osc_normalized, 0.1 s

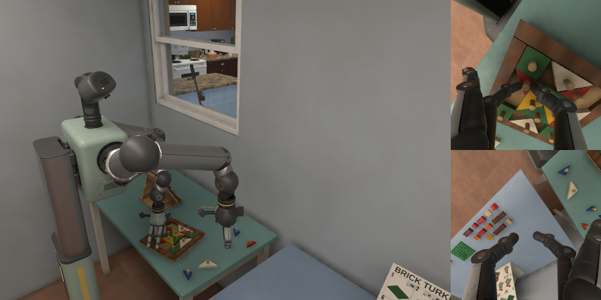R 299 -542 344, 0 -1 -100, 50 87 -1, 24, tips 0 -21 145, 23 103 129, 0 20 147, -23 103 129. L 265 -39 44, -7 -6 -100, 72 69 -9, 13, tips 0 17 145, 23 -87 141, 0 -14 146, -23 -94 136. Base. Camera -247 -1268 1091, 54 73 -41, 80 -59 1

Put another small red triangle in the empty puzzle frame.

[0.000, 0.000, 0.000, 0.000, 0.000, 0.000, 0.62, 0.000, 0.000, 0.000, 0.000, 0.000, 0.000, 0.000, 0.000, 0.000, 0.000, 0.000, 0.000, 0.007, 0.018, 0.066, 0.001, 0.001, -0.014, 0.63, 0.000, 0.000, 0.000, 0.000, -0.023, -0.017, 0.000, -0.006, 0.000, 0.000, -0.019, -0.013, 0.000, 0.000, 0.000]
